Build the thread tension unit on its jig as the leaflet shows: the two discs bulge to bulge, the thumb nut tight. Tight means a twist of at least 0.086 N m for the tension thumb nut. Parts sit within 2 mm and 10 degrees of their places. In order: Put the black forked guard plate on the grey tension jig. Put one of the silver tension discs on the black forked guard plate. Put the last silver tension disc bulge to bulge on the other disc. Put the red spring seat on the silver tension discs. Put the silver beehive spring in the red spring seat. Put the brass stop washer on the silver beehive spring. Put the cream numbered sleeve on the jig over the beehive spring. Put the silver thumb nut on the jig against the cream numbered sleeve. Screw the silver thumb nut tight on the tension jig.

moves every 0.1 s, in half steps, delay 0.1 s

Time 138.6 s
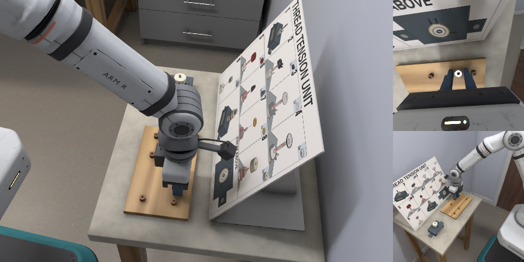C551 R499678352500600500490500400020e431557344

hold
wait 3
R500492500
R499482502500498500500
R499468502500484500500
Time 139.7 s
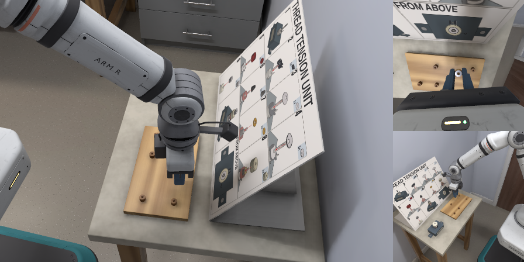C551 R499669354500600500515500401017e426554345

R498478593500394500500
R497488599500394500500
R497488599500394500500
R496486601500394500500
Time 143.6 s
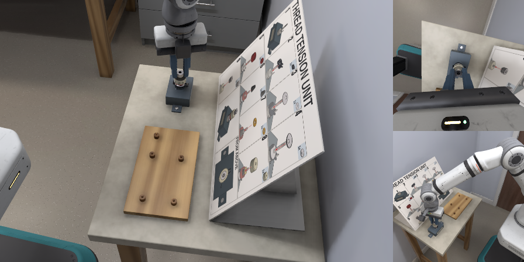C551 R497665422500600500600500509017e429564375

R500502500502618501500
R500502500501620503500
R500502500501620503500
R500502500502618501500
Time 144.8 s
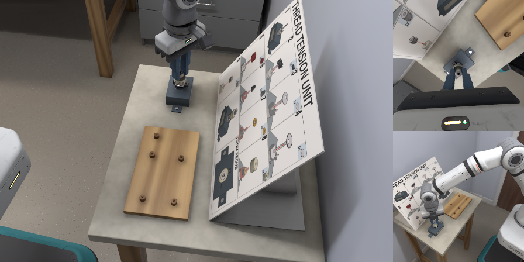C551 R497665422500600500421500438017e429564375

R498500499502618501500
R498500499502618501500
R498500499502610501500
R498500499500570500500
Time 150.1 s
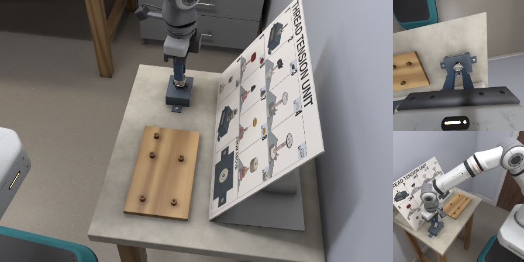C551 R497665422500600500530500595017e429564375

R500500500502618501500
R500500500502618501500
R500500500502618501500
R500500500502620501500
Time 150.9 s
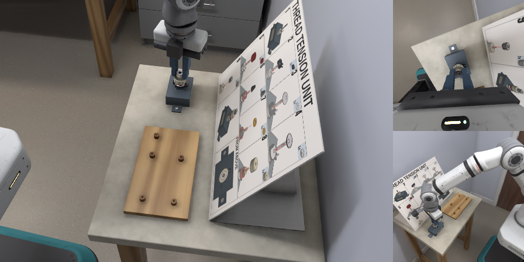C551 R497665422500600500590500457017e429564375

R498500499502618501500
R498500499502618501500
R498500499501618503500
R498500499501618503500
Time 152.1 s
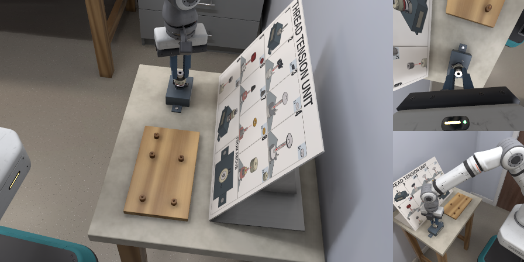C551 R497665422500600500401500486017e429564375

R500500500500572500500
hold
R500500500500504500500
hold
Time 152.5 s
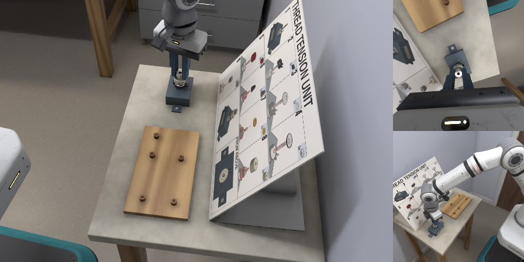C551 R497665422500600500408500538017e429564375

hold
R500500500500500500515
R500500500500500500507
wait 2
R500498500500492500500
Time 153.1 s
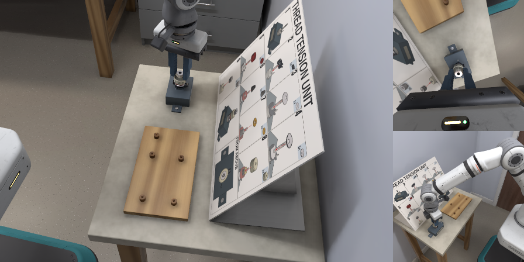C551 R497665422500600500408500539024e429564375

R500498500500452500500
R500500500500410500500
R500500500500386500500
R500500500500382500500
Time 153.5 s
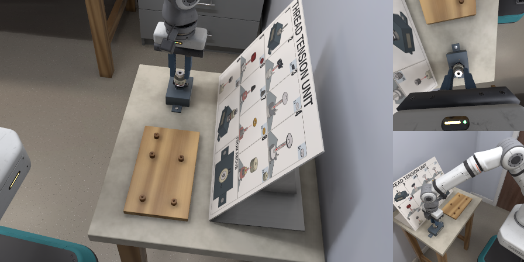C551 R497665422500600500400500507024e429564375

R500500500500382500500
R498500499500382500500
R498500499498380499500
R500498500498380499500
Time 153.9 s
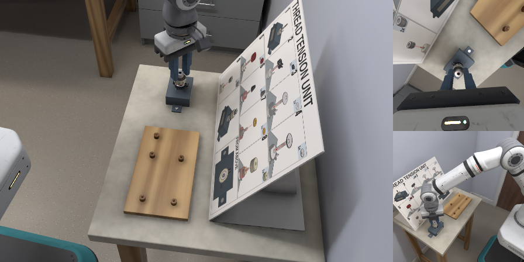C551 R497665422500600500429500430024e429564375

R499498502500382500500
R500500500500382500500
R500500500500382500500
R500500500500382500500
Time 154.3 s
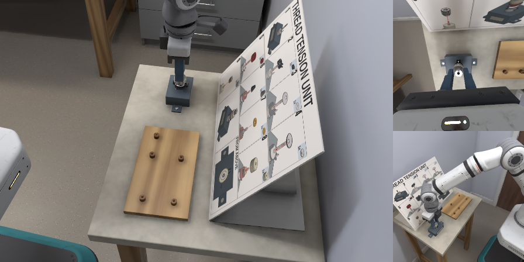C551 R497665422500600500507500400024e429564375

R500500500500382500500
R500500500499382497500
R500500500499380497500
R500498500498380499500
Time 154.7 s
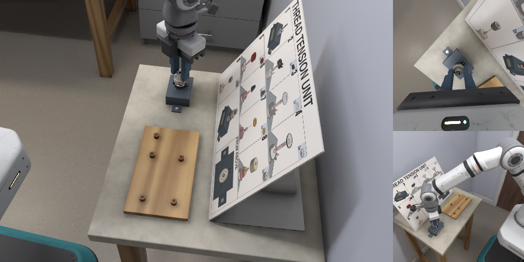C551 R497665422500600500580500440024e429564375

R500498500500382500500
R500500500500382500500
R498500499500382500500
R500500500498382499500
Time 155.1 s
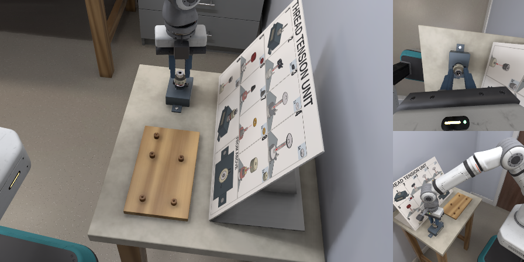C551 R497665422500600500598500521024e429564375

R500500500499382497500
R500500500501380498500
R500498500500380500500
R500498500500390500500
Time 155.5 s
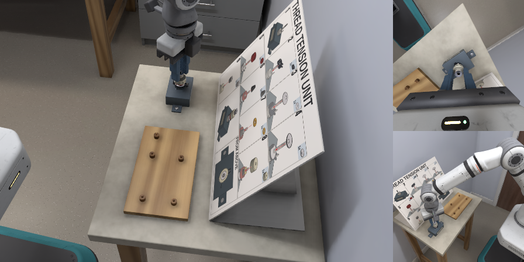C551 R497665422500600500548500588024e429564375

R500500500500430500500
R498500499500472500500
hold
R500500500
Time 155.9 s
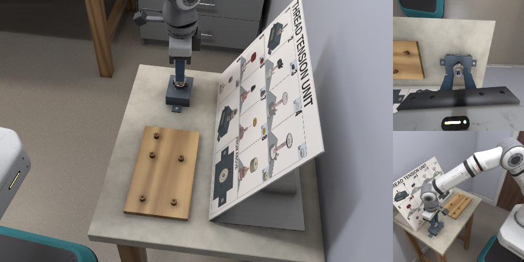C551 R497665422500600500497500600024e429564375

R500500500500502500476
hold
hold
hold
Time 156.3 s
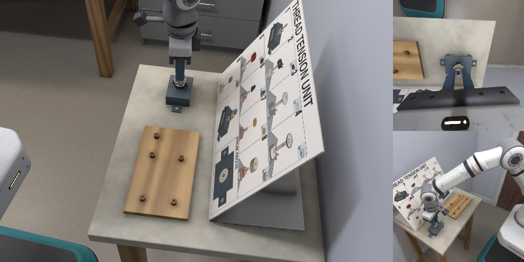C551 R497665422500600500497500600018e429564375

R500500500500508500500
R500500500500546500500
R500500500500590500500
R500500500500614500500
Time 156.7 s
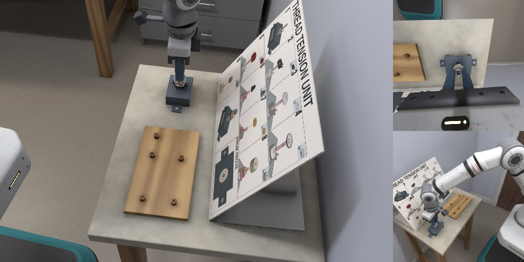C551 R497665422500600500510500599017e429564375

R500500500500618500500
R500500500500618500500
R500500500502618501500
R500500500502618501500
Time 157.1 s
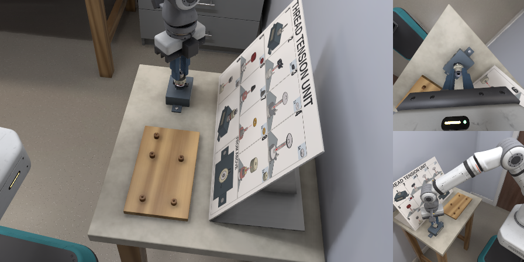C551 R497665422500600500581500559017e429564375

R500500500502618501500
R500500500500620500500
R498500499502620501500
R498500499502618501500
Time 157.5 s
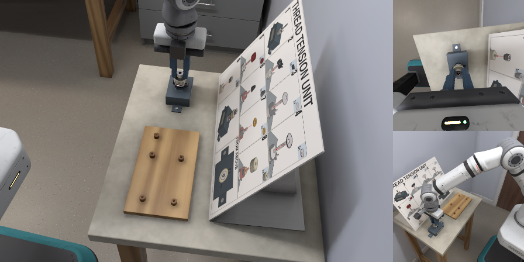C551 R497665422500600500598500478017e429564375

R498500499501618503500
R498500499501618503500
R498500499501618503500
R498500499502618501500
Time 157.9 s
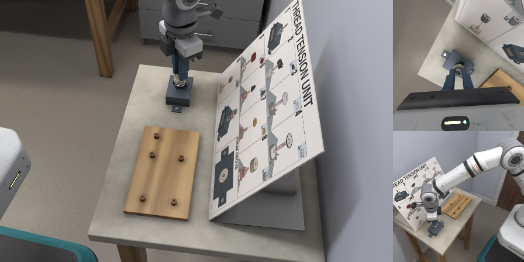C551 R497665422500600500547500412017e429564375

R498500499502620501500
R498500499502620501500
R498500499502618501500
R498500499502618501500
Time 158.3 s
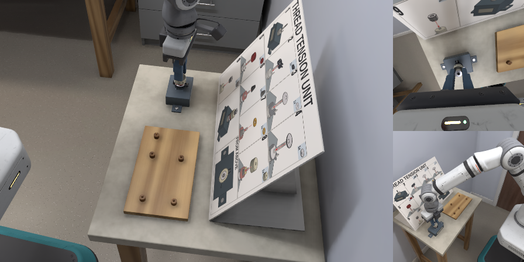C551 R497665422500600500464500407017e429564375

R498500499502618501500
R500500500502618501500
R500500500502618501500
R500500500502618501500
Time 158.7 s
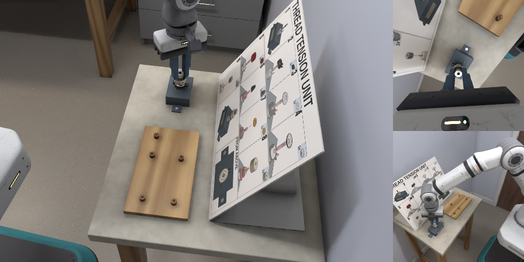C551 R497665422500600500406500465017e429564375

R500500500502612501500
R500500500500572500500
R500500500500528500500
hold
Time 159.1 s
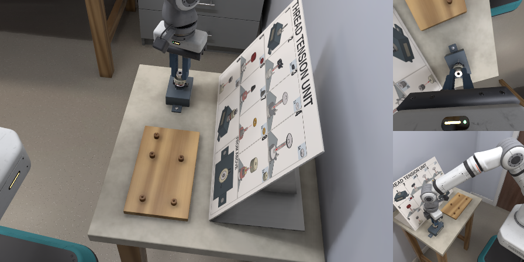C551 R497665422500600500407500536017e429564375

hold
R500500500500500500514
R500500500500500500507
hold
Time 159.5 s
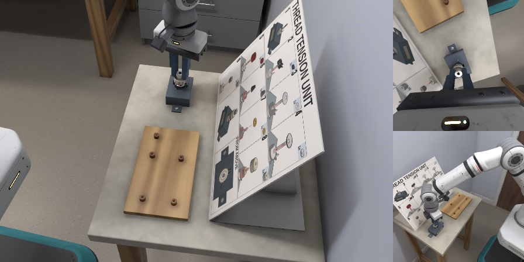C551 R497665422500600500408500538021e429564375

hold
R500498500500492500500
R500498500500452500500
R500498500500408500500
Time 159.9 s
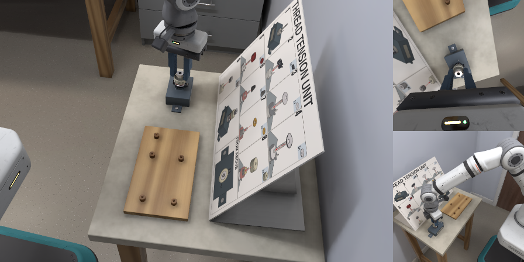C551 R497665422500600500406500533024e429564375

R500500500500386500500
R500500500500382500500
R500500500498382499500
R498500499498382499500
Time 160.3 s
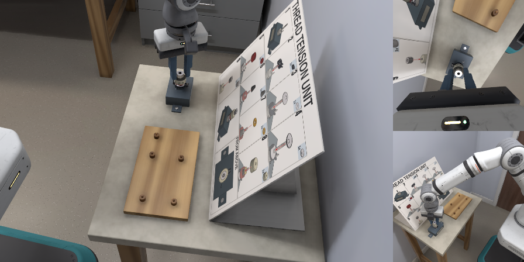C551 R497665422500600500411500455024e429564375

R498500499500382500500
R500500500500382500500
R500500500500382500500
R499500502500382500500
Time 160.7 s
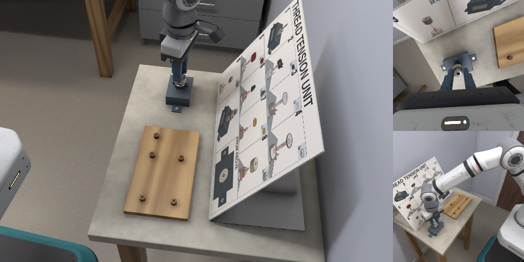C551 R497665422500600500475500403024e429564375

R500498500500382500500
R500498500499382497500
R500500500499382497500
R500500500498380499500
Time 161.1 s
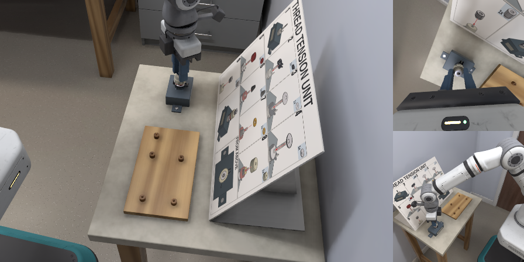C551 R497665422500600500557500418024e429564375

R500500500500380500500
R500500500500382500500
R498500499500382500500
R500500500498382499500
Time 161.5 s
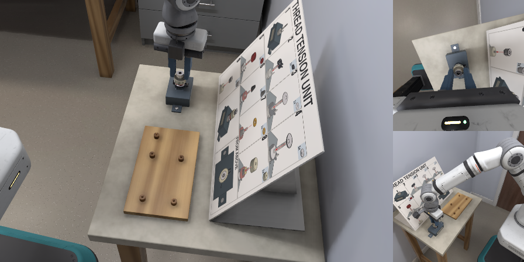C551 R497665422500600500599500489024e429564375

R500500500498382499500
R500498500501382498500
R500498500501382498500
R501500498498382499500
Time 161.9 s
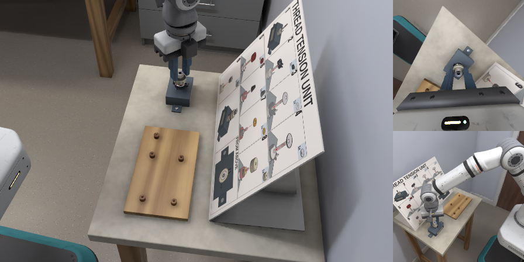C551 R497665422500600500574500568024e429564375

R500500500498382499500
R500500500500388500500
R498498499500428500500
hold
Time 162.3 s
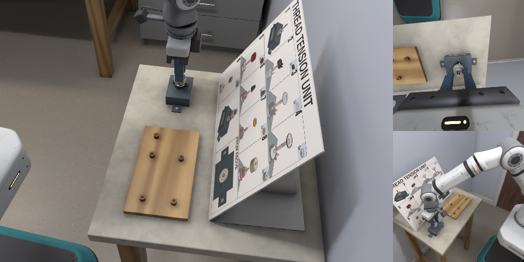C551 R497665422500600500502500600024e429564375

R499500502500496500500
R500500500
hold
R500500500500500500476
hold
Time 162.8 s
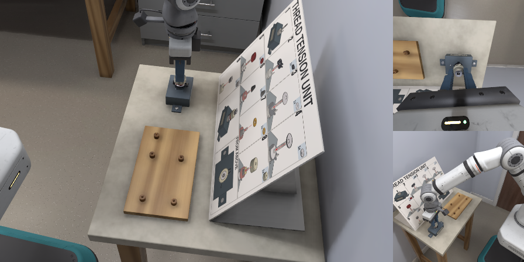C551 R497665422500600500497500600024e429564375

hold
hold
R500500500500508500500
R500500500500548500500
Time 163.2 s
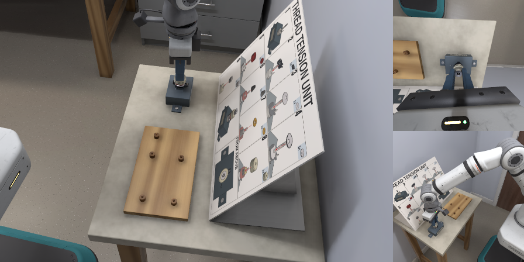C551 R497665422500600500498500600017e429564375

R500500500500592500500
R500500500500614500500
R500500500502618501500
R500500500502618501500
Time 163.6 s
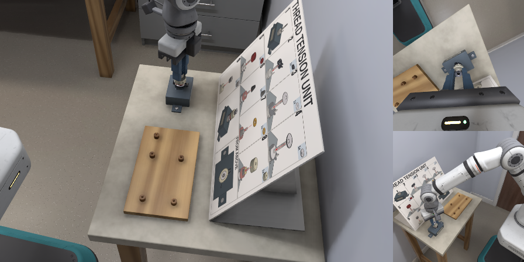C551 R497665422500600500558500581017e429564375

R500500500502618501500
R500500500500618500500
R500500500500618500500
R500500500500618500500
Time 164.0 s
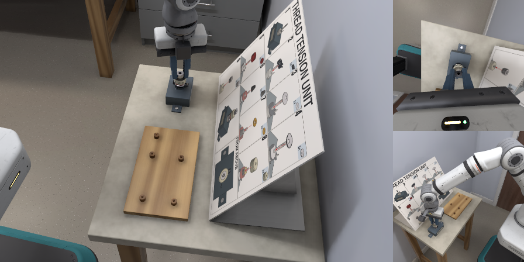C551 R497665422500600500600500510017e429564375

R498500499502618501500
R498500499502620501500
R498500499502620501500
R498500499501618503500
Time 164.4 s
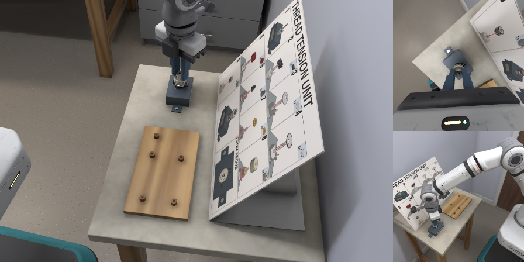C551 R497665422501600500572500431017e429564375

R498500499501618503500
R498500499501618503500
R498500499502618501500
R498500499502618501500
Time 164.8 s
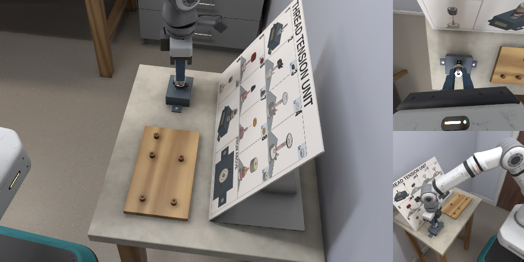C551 R497666422500600500496500400017e429564375

R498500499502618501500
R498500499502620501500
R500500500502620501500
R500500500502618501500
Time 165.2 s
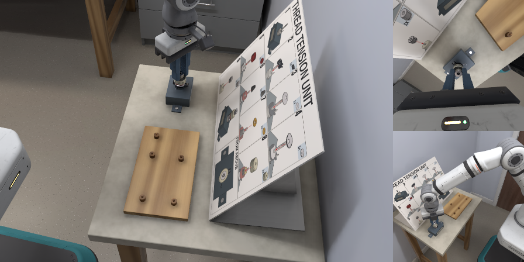C551 R497666422500600500422500438017e429564375

R500500500502618501500
R500500500502618501500
R500500500500610500500
R500500500500572500500
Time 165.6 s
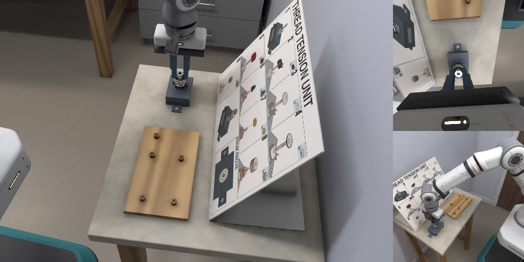C551 R497666422500600500402500518017e429564375

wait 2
R500500500500500500500
hold
R500500500500500500515
R500500500500500500507
hold
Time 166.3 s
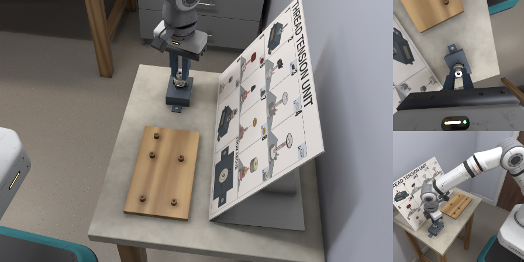C551 R497666422500600500408500538017e429564375

hold
R500498500500492500500
R500498500500452500500
R500500500500410500500
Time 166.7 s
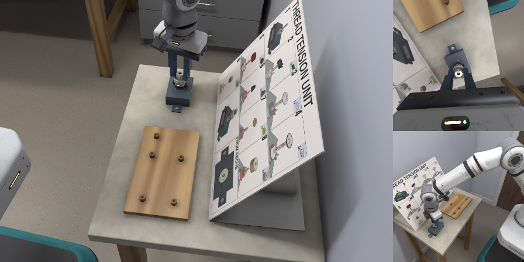C551 R497666422500600500407500537024e429564375

R500500500500388500500
R500500500500382500500
R498500499498382499500
R498500499498382499500
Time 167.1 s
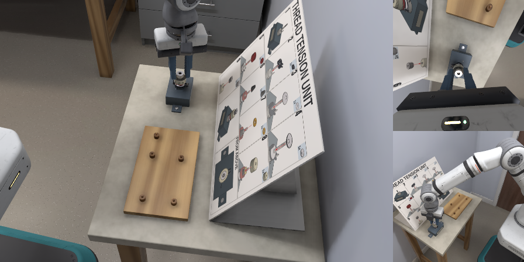C551 R497666422500600500406500465024e429564375

R500498500500382500500
R500498500500382500500
R500500500500382500500
R499500502500382500500
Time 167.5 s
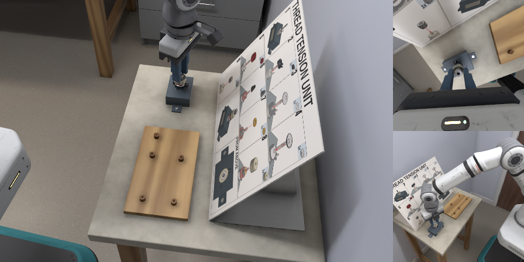C551 R497665421500600500464500407024e429564375

R500500500500382500500
R500500500499382497500
R500500500499382497500
R500500500498382499500
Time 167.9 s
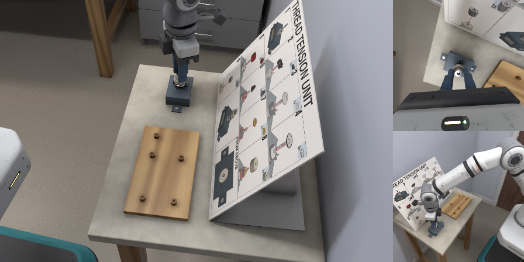C551 R497666422500600500547500412024e429564375

R500500500500382500500
R500500500500382500500
R498498499498382499500
R500498500498382499500
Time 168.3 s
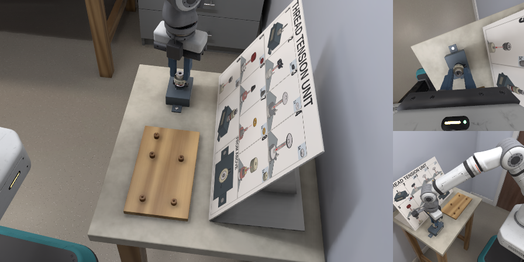C551 R497666422500600500597500477024e429564375

R500500500500382500500
R500500500500382500500
R500500500501382498500
R500500500501382498500
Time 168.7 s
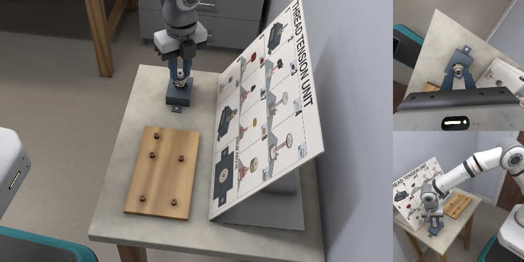C551 R497666422500600500581500558024e429564375

R501500498498384499500
R500500500498390499500
R499500502500430500500
R498498499500472500500
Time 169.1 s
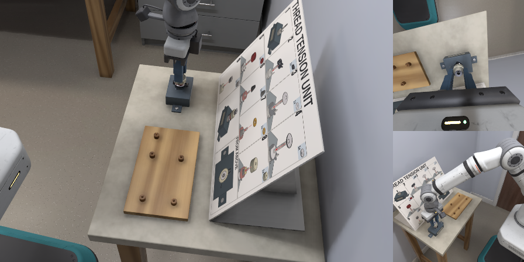C551 R497666422500600500512500599024e429564375

hold
hold
R500500500500502500476
hold
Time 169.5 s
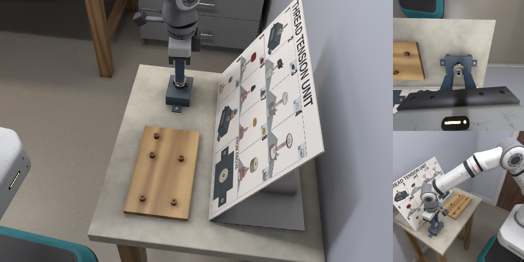C551 R497665422500600500499500600024e429564375

hold
hold
hold
hold
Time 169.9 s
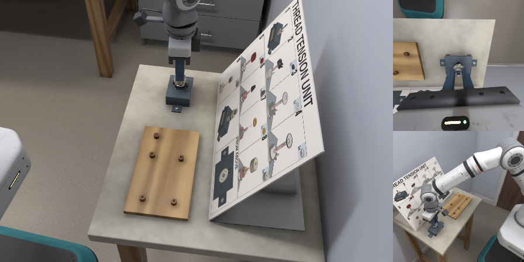C551 R497666422500600500500500600017e429564375

R500500500500508500500
R500500500500546500500
R500500500502590501500
R500500500502612501500
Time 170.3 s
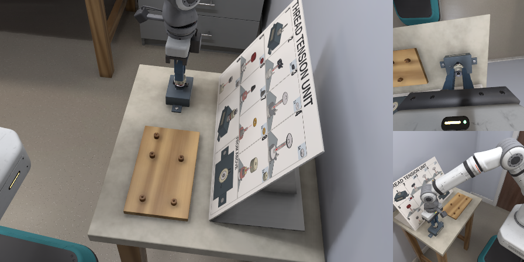C551 R497666422500600500522500598017e429564375

R500500500500618500500
R500500500500618500500
R500500500500618500500
R500500500502618501500
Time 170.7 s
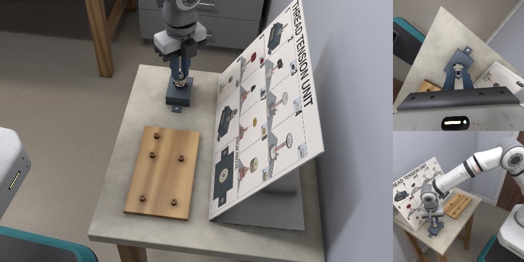C551 R497666422500600500587500549017e429564375

R500500500502618501500
R500500500502618501500
R500500500500618500500
R498500499500618500500
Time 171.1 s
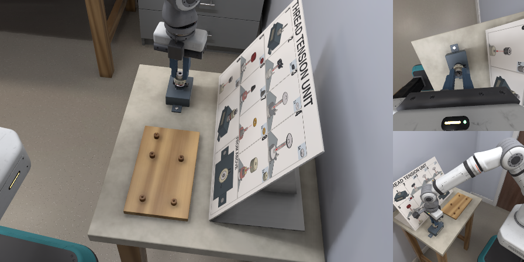C551 R497666422500600500594500466017e429564375

R498500499502616501500
R498500499502616501500
R498500499501618503500
R498500499501618503500
